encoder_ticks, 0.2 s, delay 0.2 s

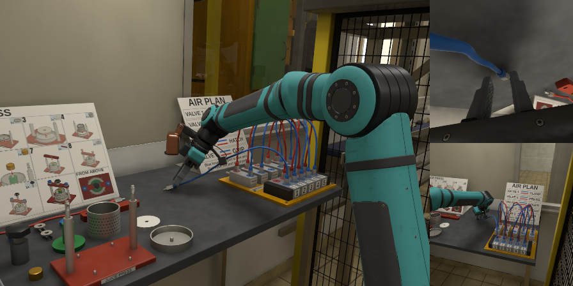R joints 24 15 93 34 63 -82, 814 -216 37, 38 38 -84, -70 72 0, 25. Base. Camera 70 540 402, 60 -76 -22, -78 -63 4
2324,2213,3109,2435,2770,1118,25,0,0,2048

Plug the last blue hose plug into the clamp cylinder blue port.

2323,2212,3131,2452,2737,1125,25,0,0,2048
